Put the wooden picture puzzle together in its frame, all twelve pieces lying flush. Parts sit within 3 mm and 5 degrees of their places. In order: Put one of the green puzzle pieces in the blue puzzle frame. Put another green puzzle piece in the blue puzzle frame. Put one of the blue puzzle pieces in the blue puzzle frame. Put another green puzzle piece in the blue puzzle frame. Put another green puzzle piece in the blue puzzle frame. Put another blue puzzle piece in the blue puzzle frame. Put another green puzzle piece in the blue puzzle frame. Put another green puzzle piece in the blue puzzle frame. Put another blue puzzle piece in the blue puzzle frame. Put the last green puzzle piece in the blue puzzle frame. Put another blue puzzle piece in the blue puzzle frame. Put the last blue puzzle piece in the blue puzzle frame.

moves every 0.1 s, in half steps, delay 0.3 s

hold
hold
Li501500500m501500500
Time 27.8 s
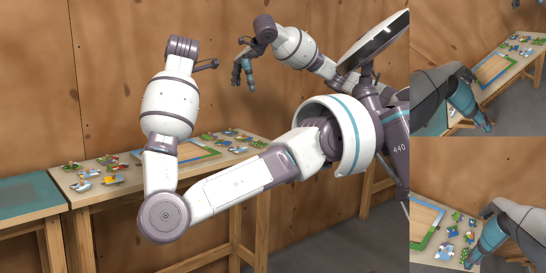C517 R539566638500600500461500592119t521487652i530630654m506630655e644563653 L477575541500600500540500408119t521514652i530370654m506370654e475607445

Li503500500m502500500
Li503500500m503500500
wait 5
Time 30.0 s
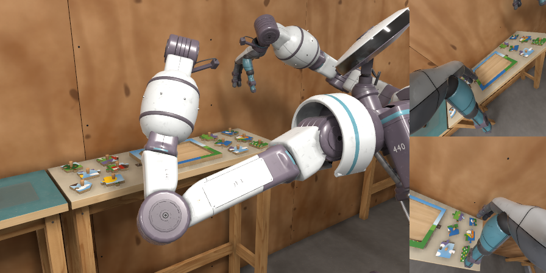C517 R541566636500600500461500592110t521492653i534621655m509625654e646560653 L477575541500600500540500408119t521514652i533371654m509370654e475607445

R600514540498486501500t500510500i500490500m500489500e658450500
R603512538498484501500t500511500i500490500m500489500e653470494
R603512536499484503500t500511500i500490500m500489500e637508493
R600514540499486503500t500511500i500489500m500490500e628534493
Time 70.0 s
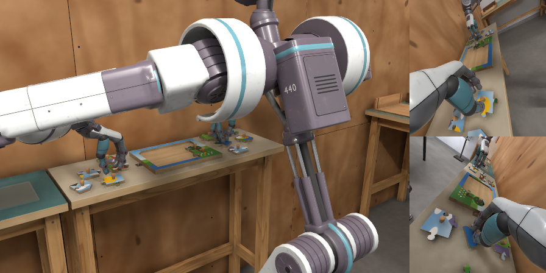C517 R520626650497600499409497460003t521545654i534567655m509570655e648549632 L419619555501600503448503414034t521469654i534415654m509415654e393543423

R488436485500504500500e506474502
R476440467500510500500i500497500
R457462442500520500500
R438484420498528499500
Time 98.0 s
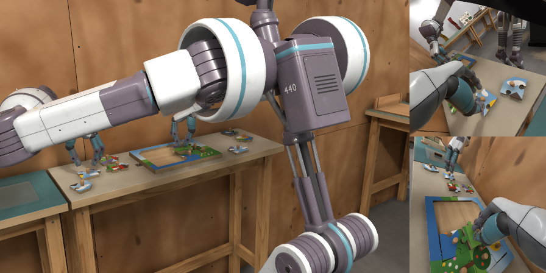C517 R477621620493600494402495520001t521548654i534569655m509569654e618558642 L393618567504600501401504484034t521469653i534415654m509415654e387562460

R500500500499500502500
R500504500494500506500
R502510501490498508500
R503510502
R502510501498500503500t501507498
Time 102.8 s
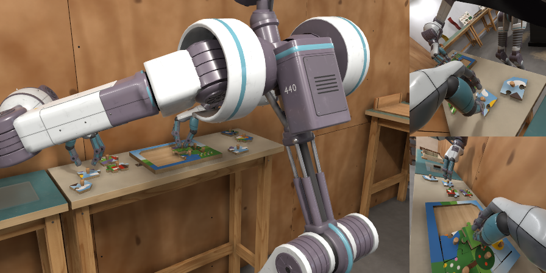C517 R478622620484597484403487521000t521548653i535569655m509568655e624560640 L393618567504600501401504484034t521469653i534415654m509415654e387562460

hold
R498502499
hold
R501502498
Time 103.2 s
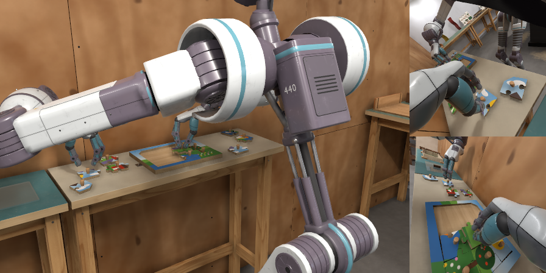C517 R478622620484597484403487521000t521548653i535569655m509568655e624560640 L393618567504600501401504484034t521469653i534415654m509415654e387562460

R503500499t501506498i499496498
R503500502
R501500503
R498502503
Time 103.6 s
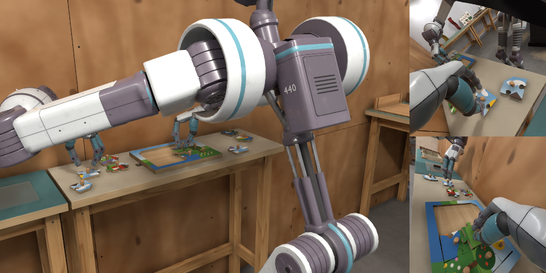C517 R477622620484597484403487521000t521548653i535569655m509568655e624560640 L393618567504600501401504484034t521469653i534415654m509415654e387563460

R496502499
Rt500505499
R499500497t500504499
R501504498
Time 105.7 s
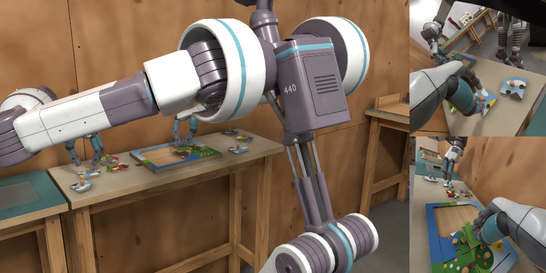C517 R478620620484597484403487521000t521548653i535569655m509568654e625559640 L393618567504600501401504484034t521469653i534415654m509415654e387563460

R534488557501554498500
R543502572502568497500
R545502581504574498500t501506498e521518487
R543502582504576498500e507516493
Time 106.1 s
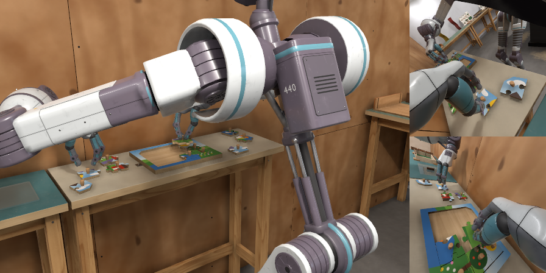C517 R478614622482597485405487527000t521548653i535569655m509568654e627556640 L393618567504600501401504484034t521469653i534415654m509415654e387562460

R542500584503576495500e491518499
R543500582503578495500e476520503
R542502584503578495500e464518507
R542502584502578494500e454518510
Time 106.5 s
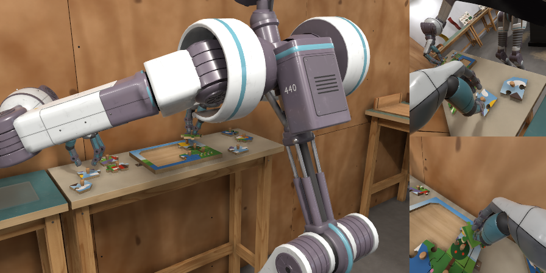C517 R489613640479598497434488574000t521549653i535569655m509568654e633560637 L393618567504600501401504484034t521469653i534415654m509415654e387563460

R541502583502576494500e447518510
R534514571502566494500e448520509
R525526556500552493500
R515540532502530494500
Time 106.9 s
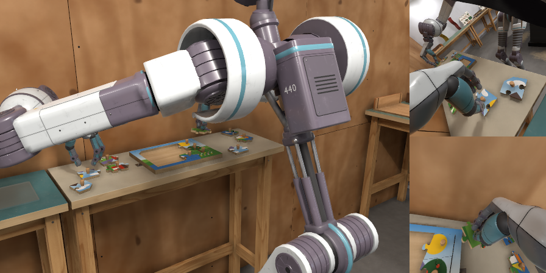C517 R498613658483598508484489598000t521549653i535569655m509568654e627564638 L393618567504600501401504484034t521469653i534415654m509415654e387562460

R507544512
R502544501501502498500
R501534498t500504499
R499526497
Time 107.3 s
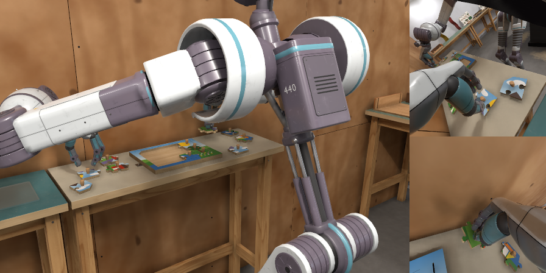C517 R504618670489599513521489597000t521549653i535569655m509568654e620568638 L393619567504600501401504484034t521469653i534415654m509415654e387562460

R498518499
hold
R500504500
hold
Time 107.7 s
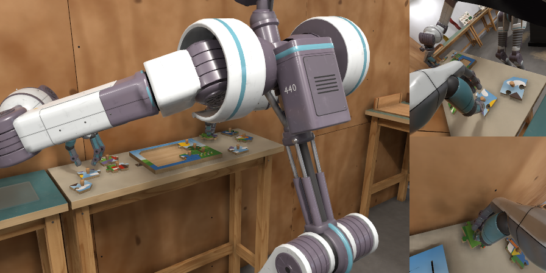C517 R505625670490599514522488597000t521548653i535569655m509568654e619572637 L393618567504600501401504484034t521469653i534415654m509415654e387562460

Rt501506498
hold
Rt500500499i499501500m500503500
Rt500490500i500509500m500511500
Rt500483501i500511500m500516501
Rt500484501i500511500m500514501
Rt500485500i499509500m500507500
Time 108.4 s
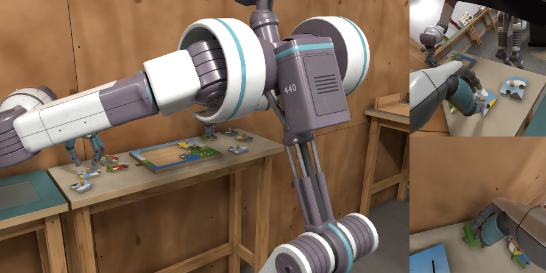C517 R505626670490599514522488597001t521548653i534571655m509569654e619572637 L393618567504600501401504484034t521469653i534415654m509415654e387562460

Rt500488500i499505500
Rt500490500
Rt500492501
hold
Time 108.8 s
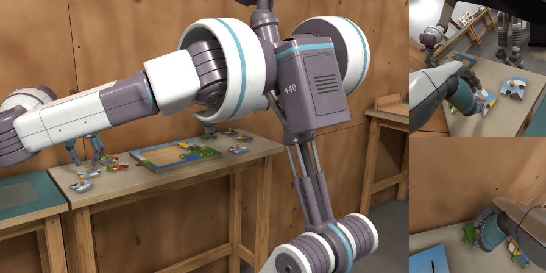C517 R505626671490599514522488597028t521535653i534583655m509585655e619572637 L393618567504600501401504484034t521469653i534415654m509415654e387562460

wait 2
R500504500t500497501
R500498500e498492503
R500490500t500498501
R500474500
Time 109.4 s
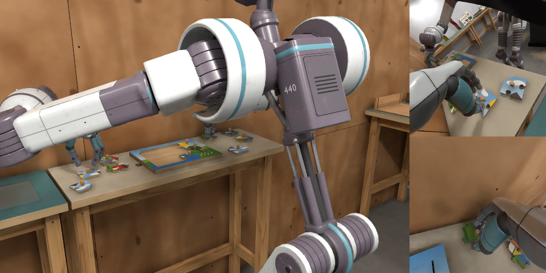C517 R505626671490599514522489597036t522528653i534585655m509585654e619572637 L393618567504600501401504484034t521469653i534415654m509415654e387562460

R500462500499502497500t500503500
R499454504493506493500t500504500
R496460509485510487500t500504500
R493488510484508484500
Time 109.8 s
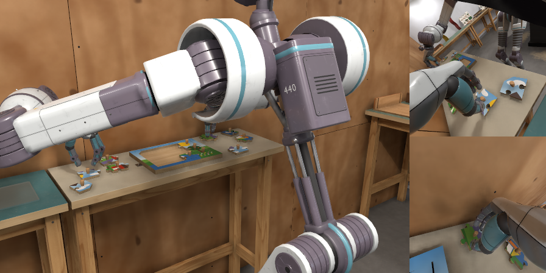C517 R505622671490599514522488597038t521526654i533585655m509585654e619571638 L393618567504600501401504484034t521469653i534415654m509415654e387562460

R494522506488506489500e469500506
R498524503494504494500
hold
hold
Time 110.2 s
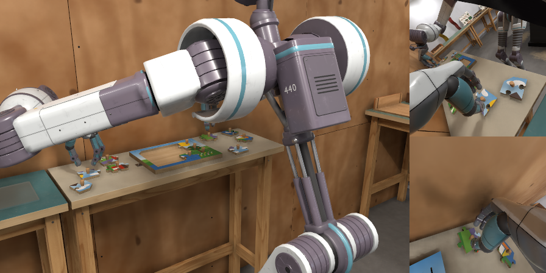C517 R505617672498600506526495596034t522530654i533585655m509585654e613568640 L393618567504600501401504484034t521469653i534415654m509415654e387562460

hold
R499514497t500503500i500498500m500498500
R501528496t500506500i500495500m500495500
R501534496i500495500
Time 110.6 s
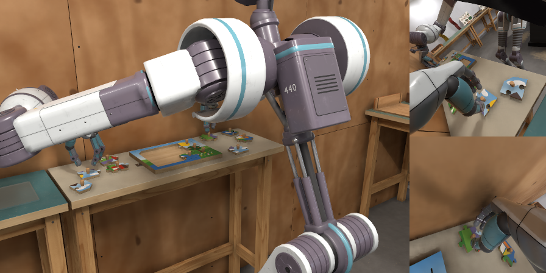C517 R505620672501600504528496596033t522531654i533585655m509585654e611568640 L393618567504600501401504484034t521469653i534415654m509415654e387562460

R500530500t500505500i500495500m500495500
R500520500t500505500i500495500m500495500
Rt500505500i500495500m500495500
Rt500505500i500494500m500495500
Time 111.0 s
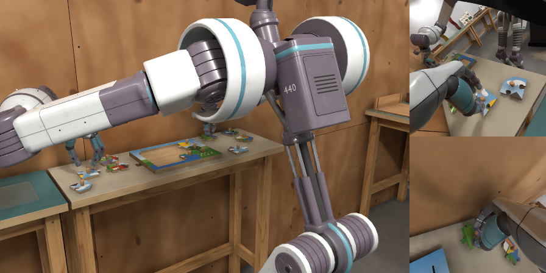C517 R505624671501600504528496596024t522536654i534581655m509581654e611570639 L393619567504600501401504484034t521469653i534415654m509415654e387562460

Rt500506500i500494500m500495500
Rt500506500i500494500m500495500
Rt500507499i500494500m500495500
Rt500507499i500494500m500495500
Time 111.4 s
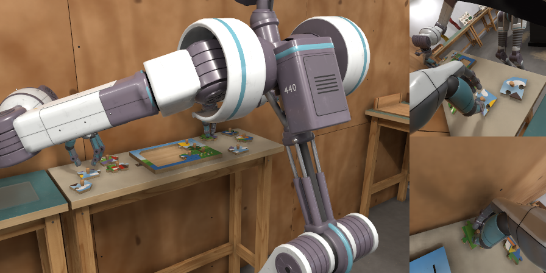C517 R504626671501600504528496596014t522540654i534574655m509575655e611572639 L393618567504600501401504484034t521469653i534415654m509415654e387562460

Rt500502499i500500499m500495500
Rt500504499i499497499m500499499
R502498501t500507498i499496498m500499498
R502474501
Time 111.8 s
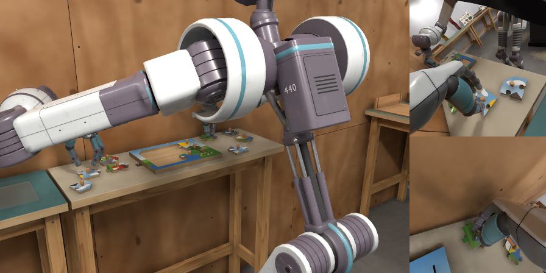C517 R504626671501600503528496596003t522545654i534568656m509569655e611572639 L393618567504600501401504484034t521469653i534415654m509415654e387562460

R498446499500498500500t500507498m500498499e501474510
R491434484500486500500i499496499e504466512
R481440463500470500500
R471464439500448500500
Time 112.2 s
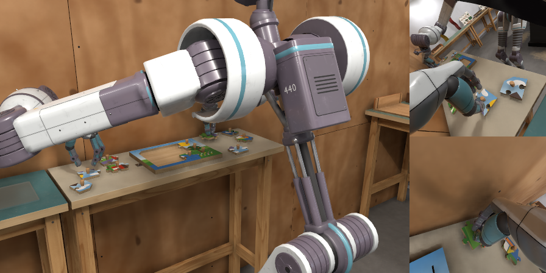C517 R505623671501600504528496596001t521546654i534568655m509569654e612571639 L393618568504600501401504484034t521469653i534415654m509415654e387562460

R460484423500432500500
R457500413500426500500e528486497
R455500412499424502500e527484499
R456500412499422502500e523488498
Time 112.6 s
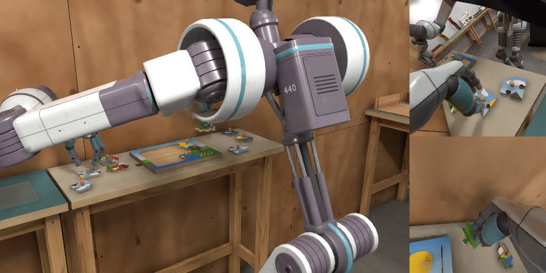C517 R500613662500600504500496600001t521547653i534568655m509569654e614565641 L393618567504600501401504484034t521469653i534415654m509415654e387562460

R456502412499422502500e518492498
R456498412499424502500e510490499
R456498412496424502500e503490502
R456500415496424502500e494490506
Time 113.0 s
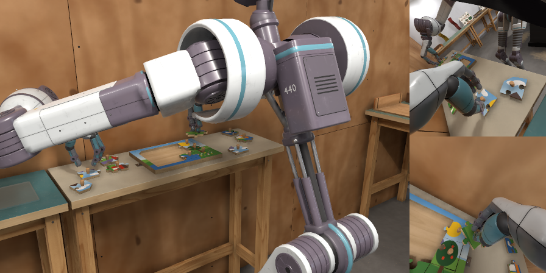C517 R490613643499600504446496584001t521547653i534567655m509569654e618563641 L393619567504600500401504484034t521469653i534415654m509415654e387563460

R459502422498430503500e487492505
R470512444498450503500
R482524469497472501500
R493520488497488501500
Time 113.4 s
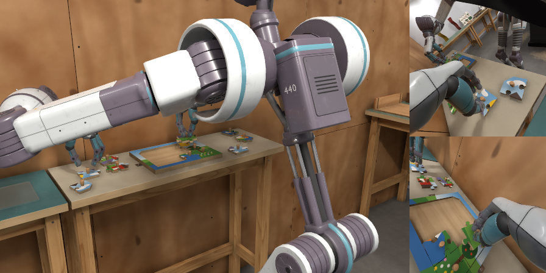C517 R480613625497600503410497543001t521547653i534567655m509569654e618561642 L393619567504600501401504484034t521469653i534415654m509415654e387563460

R498506496
hold
hold
hold
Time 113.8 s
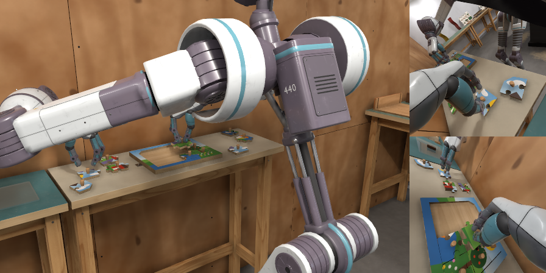C517 R477616619497600502403497526001t521547653i534567655m509569654e615561642 L393619567504600501401504484034t521469653i534415654m509415654e387562460

hold
R499514502496512502500
R498524503494520506500
R499528502497516505500
R500520500
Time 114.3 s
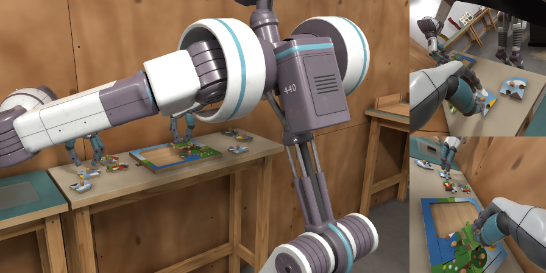C517 R477616619496600501404496527001t521547653i534567655m509569654e615561642 L393618567504600501401504484034t521469653i534415654m509415654e387562460

R501516498
R500510500
hold
R500504500
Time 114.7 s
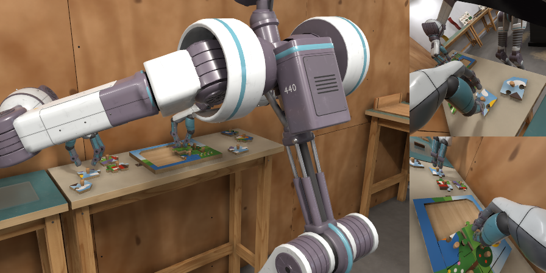C517 R477621619494600499407495536001t521547653i534567655m509569654e616566640 L393618567504600501401504484034t521469653i534415654m509415654e387562460

hold
R499502502
R497500501
R498500499
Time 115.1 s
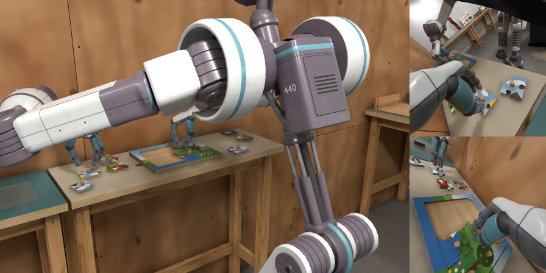C517 R477623619494600499407494536001t521547653i534567655m509569654e616567640 L393618567504600501401504484034t521469653i534415654m509415654e387562460

R501502498
R503502499
hold
R502500501
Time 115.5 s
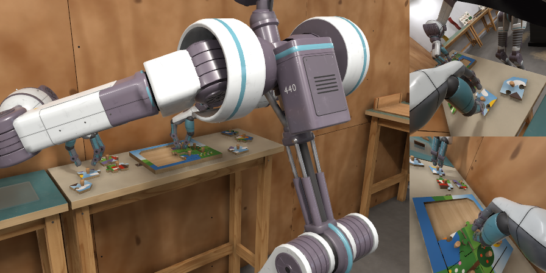C517 R476623619494600499407494536001t521547653i534567655m509569654e616567640 L393618567504600501401504484034t521469653i534415654m509415654e387562460

R500504500
R500506500
R498506499
hold
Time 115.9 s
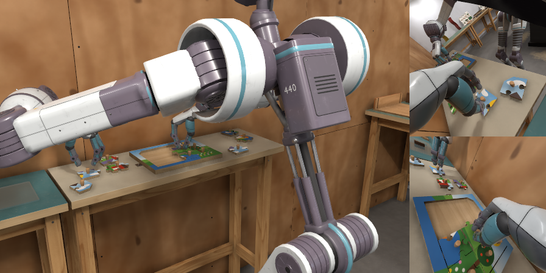C517 R477623619494600499407494536001t521547653i534567655m509569654e616567640 L393618567504600501401504484034t521469653i534415654m509415654e387562460

R500500500
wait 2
R502502501
R501504503498498499500
R501506503
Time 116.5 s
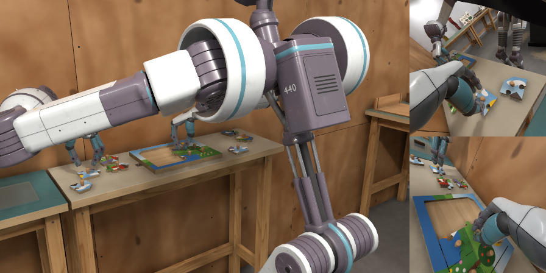C517 R477624619494600499407494536001t521547653i534567655m509569654e616568639 L393618567504600501401504484034t521469653i534415654m509415654e387562460

R501506503500498500500
R502504501
hold
hold
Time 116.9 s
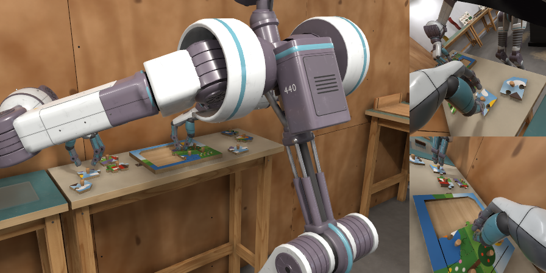C517 R477625619494600498406495535001t521547653i534568655m509569654e616568639 L393618567504600501401504484034t521469653i534415654m509415654e387562460

hold
R503502499
Re501492503
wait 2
L500512500t500498500i500501500m500501500
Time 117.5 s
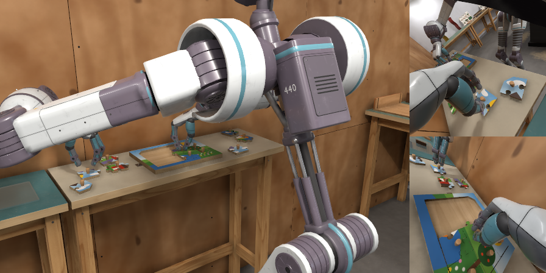C517 R477625619494600498406495534001t521547653i534568655m509569654e617568639 L393618567504600501401504484034t521469653i534415654m509415654e387562460

Rt501500499i499501499m500502499 L501526498499500502500t500495500i500504500m500505500e500500500
Rt500491500i500510500m500510500 L501534498t500495500
Rt500484500i500515500m500515500 L498530499t500495500i500504500m500505500
Rt500484500i500512500m500513500 L500520500t500496500i500504500m500505500
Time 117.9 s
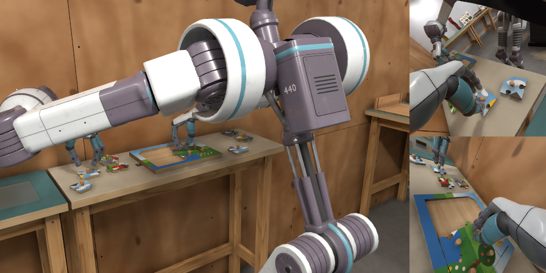C517 R477625619494600499406495534001t521547653i534568655m509569654e617566640 L393619567504600501401504484033t521469653i534415654m509415654e387563460

Rt500486500i500508499m500507500 Lt500496500i500504500m500505500
R500496500t500490501i500504500 Lt500496500i500504500m500505500
R500486500t500493501 Lt500495500i500504500m500505500
R500472500t500499500 Lt500495500i500504500m500505500
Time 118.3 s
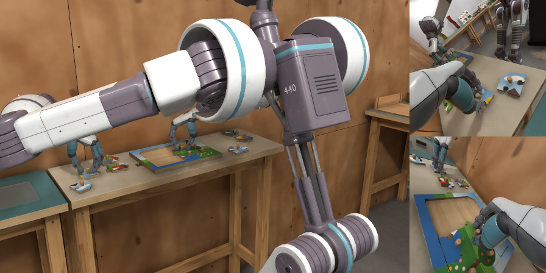C517 R477625619494600499406495534026t521536653i534581655m509583654e617567640 L393625567503600500401503484021t522462653i534420654m509421654e388564460

R502460501t500503500 Lt500495500i500505500m500505500
R510456507501498498500t500504500 Lt499495500i500505500m500505500
R523458516501496498500 Lt499495500i500505500m500505500
R554474539500492500500t500502500 Lt499500500i500505500m500499500
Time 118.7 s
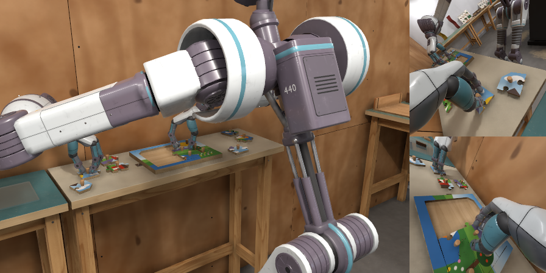C517 R477622619494600499406495534038t521527653i534585655m509585654e617565640 L393625567503600500401503484010t522457653i534425654m509428654e388564460

R582492560500488500500e597454481 L500496500t500497499i499501500m500501499
R601500573500488500500e611450471 L502472501t501494498i499501499m499503499
R604500575500486500500e608452464 L503444502502498501500t501495498i499500499m500503499
R606500576499486497500e601454462 L514434512500484500500m500502499
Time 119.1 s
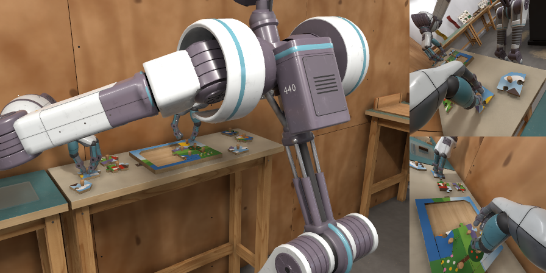C517 R483614623495600499405495531034t522531653i534585655m509585654e623559640 L393625567503600500401503484003t521454654i534430655m509431655e388564460

R604500575499486497500e590458459 L528442523500466500500i499502499
R603502577501486498500e581462458 L545466540500446500500
R604502578500486500500 L559488549500432500500
R606502576501486498500 L565500554501424498500t500496499i500503499
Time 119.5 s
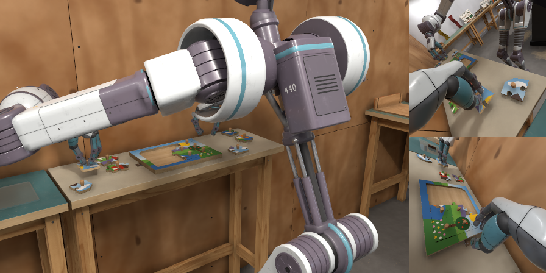C517 R505614639495600499402495521034t522531653i534585655m509585654e646549633 L394616568503600501402503480002t522453653i534429655m509432654e387561459

R602500574501486498500 L564498555503422499500t500495499
R587504564499488497500 L560500550504428501500
R574506555499490497500 L557502548506434499500i499503499m500502499e501496491
R553514540501492498500 L554502546504438498500e502508504
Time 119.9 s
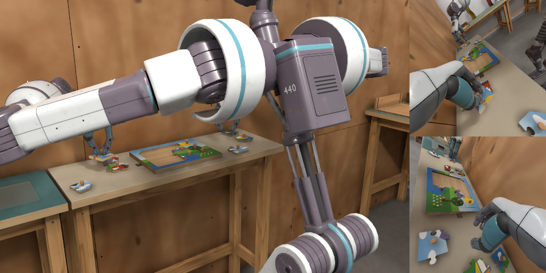C517 R527614655495600500401495511034t522531653i534585655m509585654e663542624 L405612578502600500422502438002t522453653i534429655m509432654e387559454

R528526523 L550502544503440499500e505524518
R510536509 L553504543502440501500
R502524504500498500500 L554500546503438502500
R502508501 L555500547503436502500
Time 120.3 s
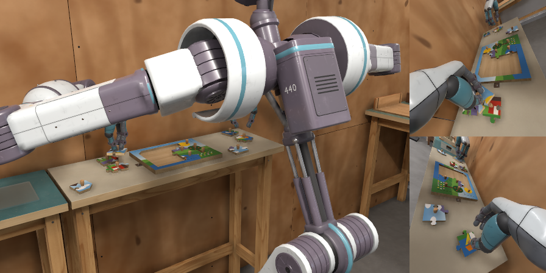C517 R543615666496600500400496503034t522531653i534585655m509585654e669539618 L417611588501600502461502408001t521452653i534429654m509432654e387559453

L557502551501432503500
L561500556501428503500
L565500558501424503500e537572638
L566500559501422503500e550568654
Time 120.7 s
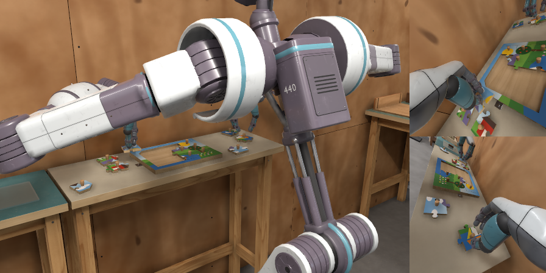C517 R545620667496600500400496502034t522531653i534585655m509585654e669541618 L428612598500600503506503400001t521452653i534429654m509432654e389568463

L568500560499420504500e567564666
L568500560499420504500e583558670
L559500549499434504500e577540643
L541502532498456503500e547504599
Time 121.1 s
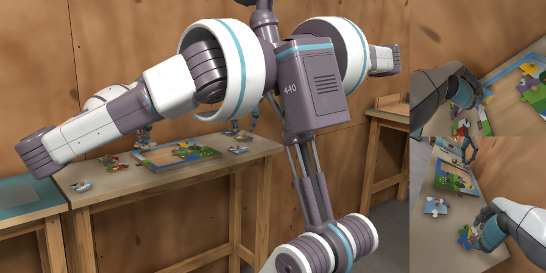C517 R545620667496600500400496502034t522531653i534585655m509585654e669541618 L441612609500600503557503418001t521452653i534429654m509432654e397583489

L524500521498472503500e498440571
L518500517498478503500e474398564
L514500514499478502500e476394561
L517500514498478499500e488406557
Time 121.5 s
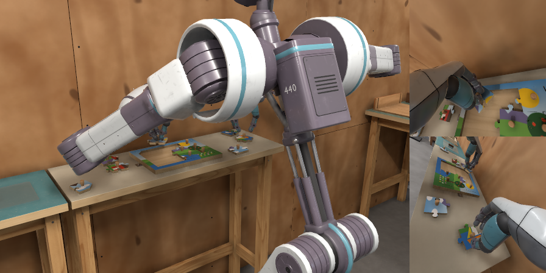C517 R545620667496600500400496502034t522531653i534585655m509585654e669541618 L453612620498600502588503453001t521452653i534429654m509432654e410590517

L518498517498478499500e498416557
L524498521498474499500e512408568
L531500528498462499500e529392589
L539498536498452499500e549388603
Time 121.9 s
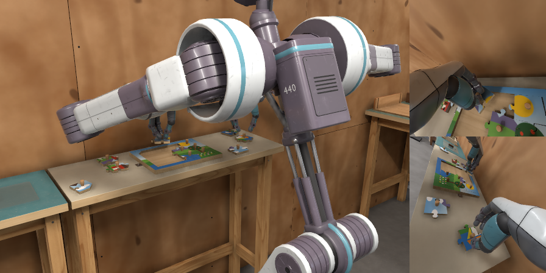C517 R545620667496600500400496502034t522531653i534585655m509585654e669541618 L456612623496600502595504468001t521452653i534429654m509432654e406570530

L536506532497456501500e553420586
L527516525499468502500e545454559
L514520512500482500500e526482532
Le509494511
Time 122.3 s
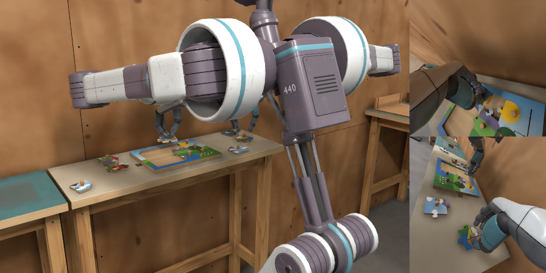C517 R545620667496600500400496502034t522531653i534585655m509585654e669541618 L462612628496600501600504495001t521452653i534429654m509432654e412549547

hold
L500498500t501497499m500501500
L502502501498500499500
hold
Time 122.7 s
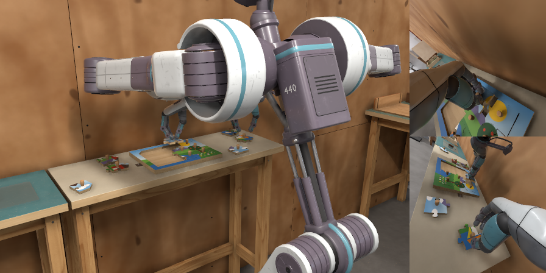C517 R545620667496600500400496502034t522531653i534585655m509585654e669541618 L466615632496600500599504510001t521452653i534429654m509432654e418543555

hold
hold
L501502498
L504510501501498503500e507496507
